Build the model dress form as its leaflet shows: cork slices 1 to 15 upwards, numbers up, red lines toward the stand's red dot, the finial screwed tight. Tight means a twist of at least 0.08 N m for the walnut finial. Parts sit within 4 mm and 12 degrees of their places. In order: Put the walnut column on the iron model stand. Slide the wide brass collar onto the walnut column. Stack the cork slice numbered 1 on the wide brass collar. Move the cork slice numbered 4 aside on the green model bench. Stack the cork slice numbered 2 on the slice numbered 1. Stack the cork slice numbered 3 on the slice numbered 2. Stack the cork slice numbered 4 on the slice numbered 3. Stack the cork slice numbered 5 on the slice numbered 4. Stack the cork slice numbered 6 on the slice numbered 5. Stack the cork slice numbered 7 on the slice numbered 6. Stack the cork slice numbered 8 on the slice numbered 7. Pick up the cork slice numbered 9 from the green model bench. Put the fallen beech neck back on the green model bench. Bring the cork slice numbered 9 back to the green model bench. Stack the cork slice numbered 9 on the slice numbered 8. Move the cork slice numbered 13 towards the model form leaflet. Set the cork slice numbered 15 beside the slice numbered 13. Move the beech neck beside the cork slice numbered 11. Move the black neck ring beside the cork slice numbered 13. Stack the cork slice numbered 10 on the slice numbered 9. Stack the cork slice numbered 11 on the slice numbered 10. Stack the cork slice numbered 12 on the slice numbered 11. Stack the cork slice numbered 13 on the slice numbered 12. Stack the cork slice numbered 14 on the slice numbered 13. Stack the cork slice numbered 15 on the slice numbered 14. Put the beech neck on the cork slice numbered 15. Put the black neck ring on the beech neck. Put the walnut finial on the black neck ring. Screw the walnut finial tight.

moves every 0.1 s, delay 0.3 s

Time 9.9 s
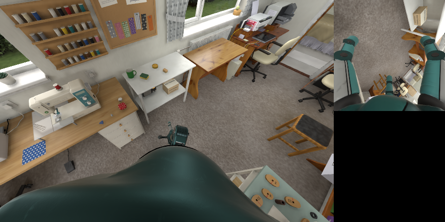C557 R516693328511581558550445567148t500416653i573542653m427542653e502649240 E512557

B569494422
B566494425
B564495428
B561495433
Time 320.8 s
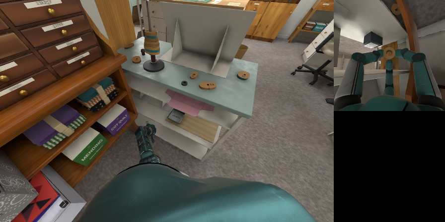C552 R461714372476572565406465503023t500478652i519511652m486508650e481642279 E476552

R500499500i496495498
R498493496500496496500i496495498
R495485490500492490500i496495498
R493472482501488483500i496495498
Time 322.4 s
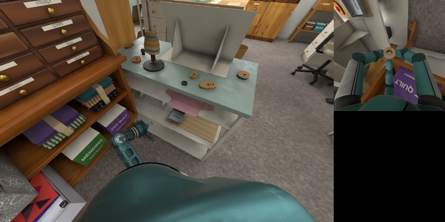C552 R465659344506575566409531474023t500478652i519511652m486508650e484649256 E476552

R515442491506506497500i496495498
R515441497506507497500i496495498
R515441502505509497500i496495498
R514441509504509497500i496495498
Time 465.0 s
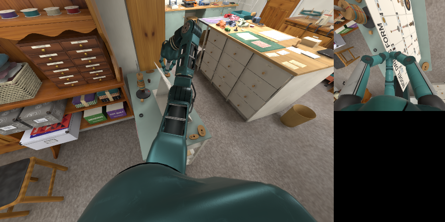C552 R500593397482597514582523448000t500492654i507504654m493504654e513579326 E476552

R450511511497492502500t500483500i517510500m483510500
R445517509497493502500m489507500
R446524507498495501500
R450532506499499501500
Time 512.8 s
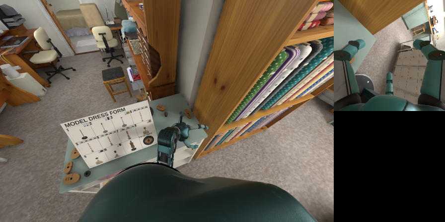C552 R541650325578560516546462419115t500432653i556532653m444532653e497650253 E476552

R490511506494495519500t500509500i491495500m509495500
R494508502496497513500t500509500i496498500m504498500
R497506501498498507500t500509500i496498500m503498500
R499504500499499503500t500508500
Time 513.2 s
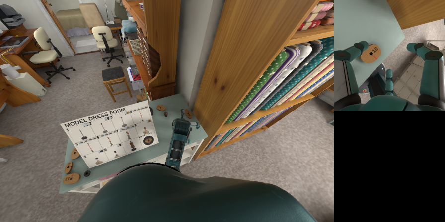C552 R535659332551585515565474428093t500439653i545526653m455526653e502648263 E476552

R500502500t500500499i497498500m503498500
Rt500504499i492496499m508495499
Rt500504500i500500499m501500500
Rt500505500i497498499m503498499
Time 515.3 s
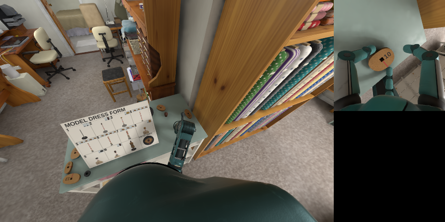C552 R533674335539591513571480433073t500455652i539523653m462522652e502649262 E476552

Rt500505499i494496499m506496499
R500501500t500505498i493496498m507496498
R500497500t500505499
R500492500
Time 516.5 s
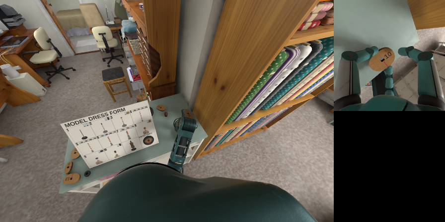C552 R533665335539591514571480433055t500462652i528516651m467519652e504647265 E476552

hold
hold
R495494510
R488487521500500499500
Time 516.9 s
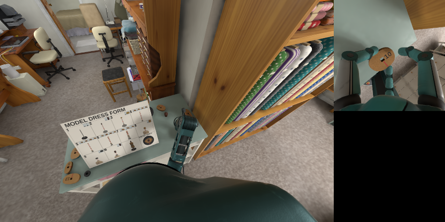C552 R533663335539591513571480433055t500462652i528516651m467519652e505647267 E476552

R478478533501500498500
R471472539503500497500
R466467540504501498500
R465465537505501500500
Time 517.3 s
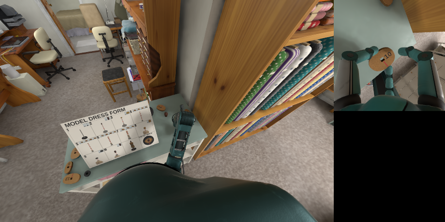C552 R530659341540591513571479433055t500462652i528516651m467519652e505646271 E476552

R465462534507501501500
R465461532508502502500
R465459530508503503500
R465457527508502504500
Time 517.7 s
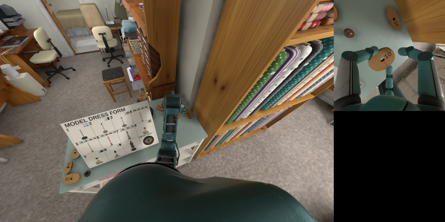C552 R516645358542589518570482431055t500462652i528516651m467519652e501639287 E476552

R466455525509502506500
R467454523510502507500
R468453521509502507500
R467452519508501507500
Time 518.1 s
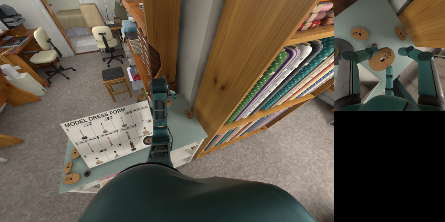C552 R501627370538588527568493427055t500462652i528516651m467519652e493629301 E476552

R465452517507500507500
R463454515505499507500
R458458512501498505500
R453465509496496502500
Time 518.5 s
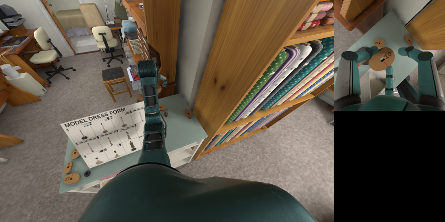C552 R486606380530588537566510425055t500462652i528516651m467519652e486617311 E476552

R447481501489492496500
R445496494484490491500
R455506490484491489500
R471510489487492490500
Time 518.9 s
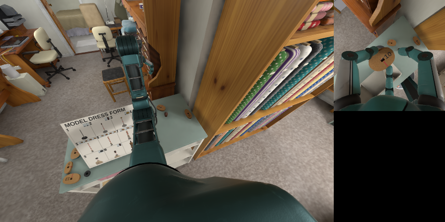C552 R467590384524590536568511428055t500462652i528516651m467519652e476600319 E476552

R486509492492494493500
R496506497495497496500
R500503500498499498500
R501501500
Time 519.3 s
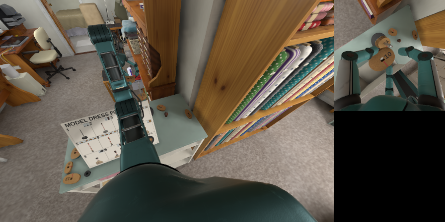C552 R451593380534592520577485437055t500462652i528516651m467519652e463589319 E476552

hold
hold
hold
Rm505496499
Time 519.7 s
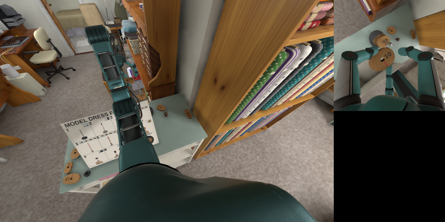C552 R450594379536591518577481439055t500462652i528516651m467519652e461588319 E476552

hold
R505500503
R513501507m505496499
R520502510499499500500t500505499m505496499
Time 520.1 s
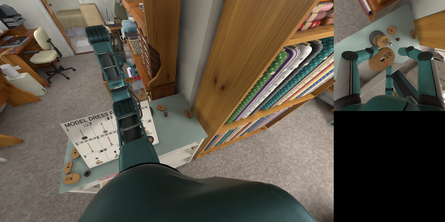C552 R450594379536591518577482439055t500462652i528516651m467519652e461588319 E476552

R522503511m505496499
R519503510m505496499
R514502507t500504499m505496499
R508502504m505495499
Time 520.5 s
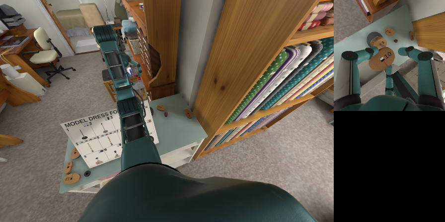C552 R457595382536592518578481440055t500462652i528516651m467519652e464588320 E476552

R504501502m505495499
R502502500m505495499
R501504500m505496499
R500506500m505496498
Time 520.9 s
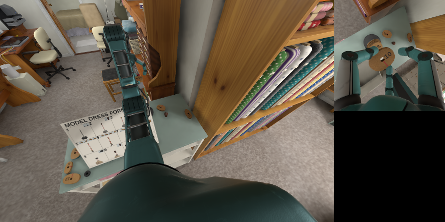C552 R462596385536592518578481440055t500462652i528516651m467519652e469588322 E476552

R499508500m505495498
R499509500m505495498
R500511500m504496499
R500513500m504496499
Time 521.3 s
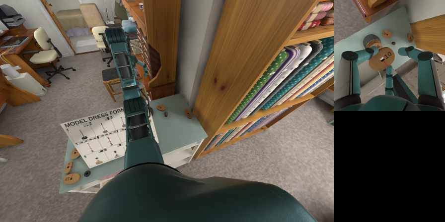C552 R462598385536592518578481440055t500462652i528516651m468519652e469589322 E476552

R500515500m504496499
R501521500498500505500m504495499
R503530501494500514500m504495499
R505536502490500521500m504495499
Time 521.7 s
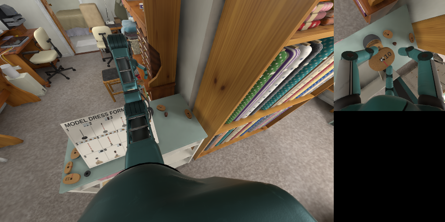C552 R462603385536592518578481440055t500462652i528516651m468519652e470593321 E476552

R506538503489499524500m504495499
R505532502489499525500m504495499
R504521502489500524500m504495499
R503514501489500524500m504495499
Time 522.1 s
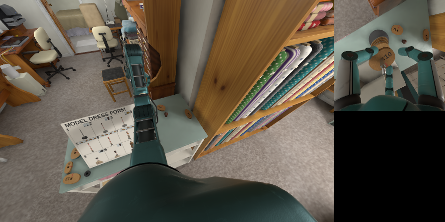C552 R463616386515598508581492441055t500462652i528516651m467519652e477599320 E476552

R503514501490500524500m504495499
R503515501492500520500m504495498
R501513501495500512500m504495498
R500509500498500505500m504495499
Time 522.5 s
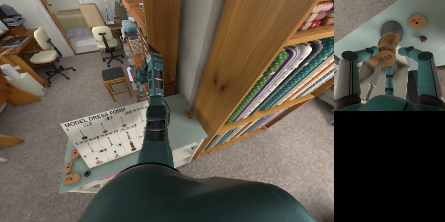C552 R463625386480598492580511442055t500462652i528516651m467519652e490601321 E476552

R500505500m504495499
R500501500500500501500m504495499
Rm504495499
Rm504495499
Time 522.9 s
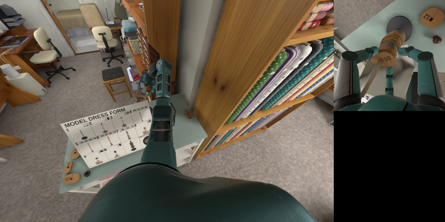C552 R463630386465593485578520441055t500462652i528516651m467519652e496601321 E476552

Rm504495499
Rm504495499
Rt500502500m502497500
Rt500499500m501500500
Ri501501500m499500500
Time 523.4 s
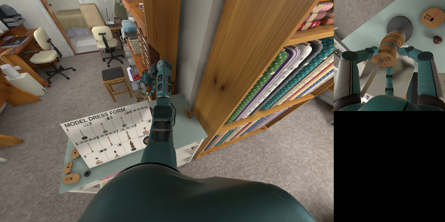C552 R463630386465592485578520441055t500462652i528516651m467519652e496601321 E476552

Rt500498500i502501500m499501500
Rt500498500i503502500m498501500
Rt500497500i503502500m497502500
Ri504502500
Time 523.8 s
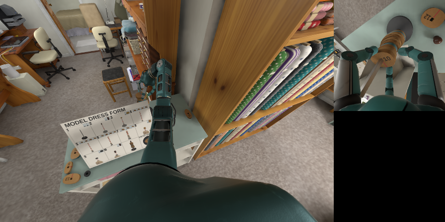C552 R463630386465592485578520441057t500460652i528516651m467519652e496601321 E476552

Rt500499500i505503501
Ri505503501
hold
Ri502501501
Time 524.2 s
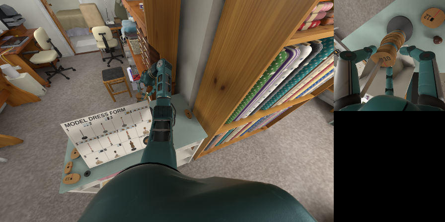C552 R463630386465592485578520441064t500458652i532518651m464521652e496601321 E476552

hold
hold
R500497500t500498500i502501500m498501500
R500494500
R503491501
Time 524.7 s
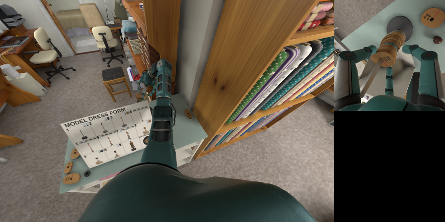C552 R463630386465592485578520441068t500458652i537521652m463521652e496601321 E476552

R507488503
R520482509
R529474513500499500500t500497500i502501500m497501500
R519461509502495499500i503502500
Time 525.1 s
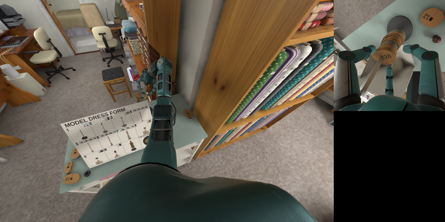C552 R464627386465592485578520441072t500456652i539522652m462522652e497600322 E476552

R500451501505491499500t500497500
R479449495506488498500
R464454492506488497500
R452462491505488496500
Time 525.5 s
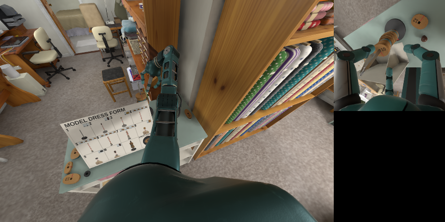C552 R471613390466593486581521445077t500453652i541523652m460523652e501588326 E476552

R446472491505490495500
R442482490505492495500
R439490489505494495500
R438497488505495495500
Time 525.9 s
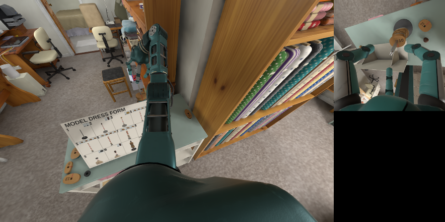C552 R453594386474596489591520463078t500452652i541524652m459524652e489574329 E476552

R439503487505495496500
R440508486505496496500
R441511485505496496500
R442516482506496495500
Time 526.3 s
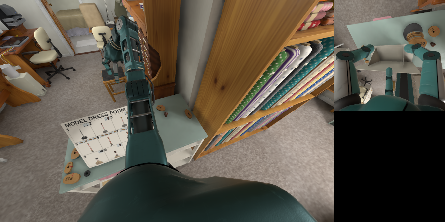C552 R430592382481598493594516471078t500452652i541524652m459524652e475572327 E476552

R444518480507496495500
R446521477507496495500
R447523475508495496500
R450526473509494496500
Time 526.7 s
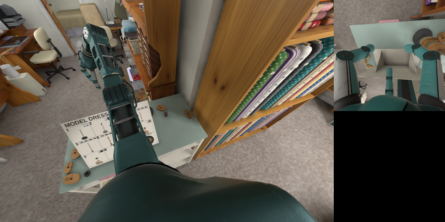C552 R405598375488599500597511479078t500452652i541524652m459524652e458572320 E476552

R452527471509493495500
R454529469510493495500
R456530467511492495500
R460532464511491495500
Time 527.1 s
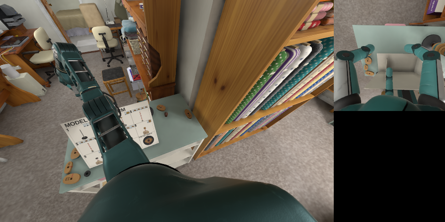C552 R383608365495599511599506487078t500452652i541524652m459524652e444578311 E476552

R463532462511490495500
R467534460512488496500
R470535458513487496500
R475536455513486495500
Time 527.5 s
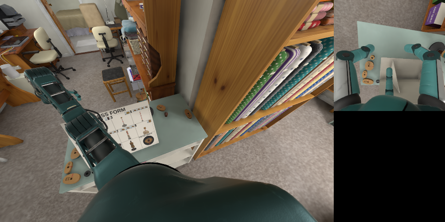C552 R365621350501597526600499500078t500452652i541524652m459524652e432586298 E476552

R479537453512485495500
R487538452512483495500
R495539452512481494500
R505539453510479493500
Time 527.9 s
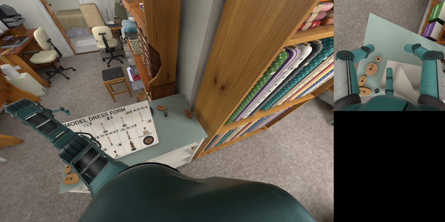C552 R353636333500590544598490519078t500452652i541524652m459524652e427598282 E476552

R514538456508479493500
R520530467505481495500
R521522478502485496500
R516514489500491497500
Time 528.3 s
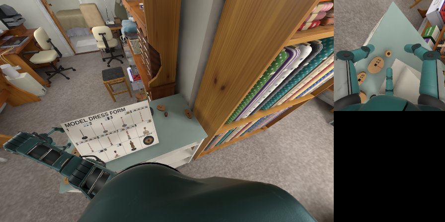C552 R352653313493582557587477544078t500452652i541524652m459524652e430615268 E476552

R510509495499495498500
R504504499
R501503500
hold
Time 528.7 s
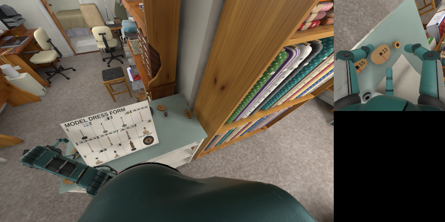C552 R359661304486580558576471559078t500452652i541524652m459524652e440628261 E476552

hold
hold
R501508506
R501516511500499500500
R501520511
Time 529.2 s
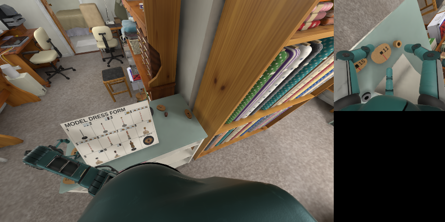C552 R360662304486581557575471559078t500452652i541524652m459524652e441629261 E476552

R499518508
R499514506
R499510504500500500500
R499506502
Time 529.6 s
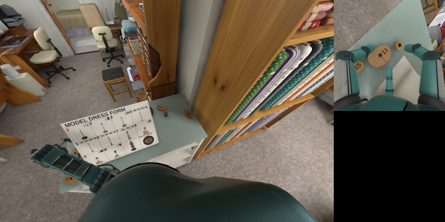C552 R360668307486581557574471560078t500452652i541524652m459524652e442630263 E476552

R500503501
R500502501
hold
hold
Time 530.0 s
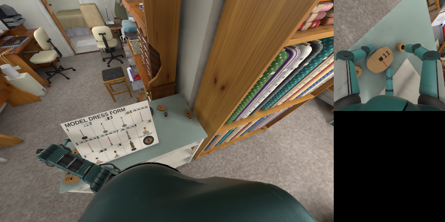C552 R360672309486581557574471560078t500452652i541524652m459524652e442629264 E476552

Rt500503500i498499500m502499500
Rt500508500i493496500m507496500
Rt500501500i499499500m501499500
Rt500504499i494496499m506497499
Rt500504500i494496499m506496499
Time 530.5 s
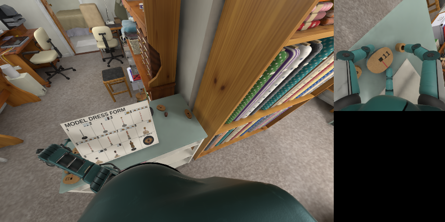C552 R359672309486581557574471560076t500454652i541523652m460523652e442629264 E476552

R500497500t500505500
R500492500t500505500i496498500m505497500
R500486500t500506499i497498499m506497499
R500482500t500505499
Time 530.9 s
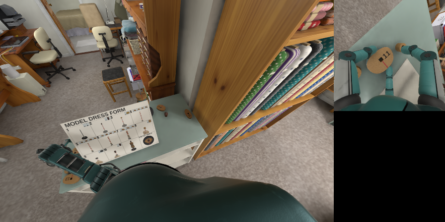C552 R360673309486581557574471560064t500458652i533519652m465520652e442629264 E476552

R500481500i499499500
R500483500
R500488500
R500492500
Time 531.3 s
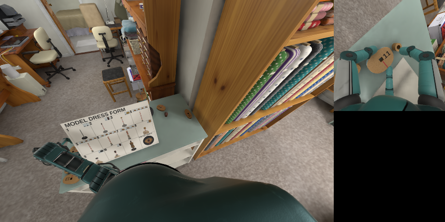C552 R360667309486581557574471560061t500459652i530517651m465520652e442629264 E476552

R500495500
hold
hold
hold
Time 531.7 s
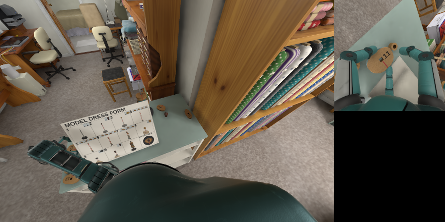C552 R360662309486581557574471560061t500459652i530517651m465520652e441628264 E476552

R493495509502501501500
R485489519504503503500
R478481531507505506500
R476476540509506507500
R481471546509509506500
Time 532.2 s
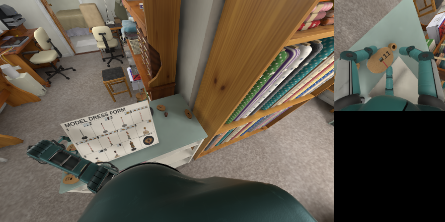C552 R359661311486580558575470559061t500459652i530517651m465520652e440627265 E476552

R491469548509513505500
R505470547507517503500
R519472545505520501500
R531473541502522500500
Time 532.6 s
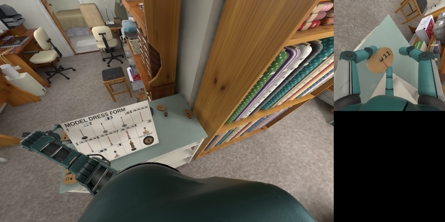C552 R350651327486572568583471548061t500459652i530517651m465520652e432616270 E476552

R539474536499523499500
R543475531498524499500
R546475528498523500500
R547475525498522500500
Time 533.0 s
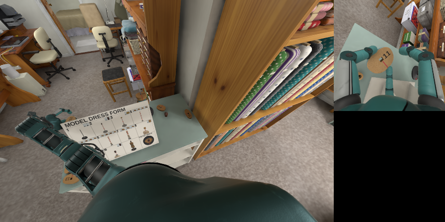C552 R357639346505566575593470521061t500459652i530517651m465520652e429607277 E476552

R548474523497522501500
R549473521497521501500
R550473520496520501500
R550473518496519501500
